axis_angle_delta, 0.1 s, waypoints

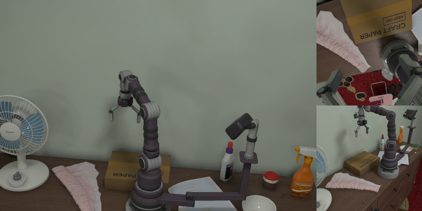R 168 115 308, 0 0 -100, 0 -100 0, 92. Camera -1330 -77 1175, 88 4 -46, 7 -100 5

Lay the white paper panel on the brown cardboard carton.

stay
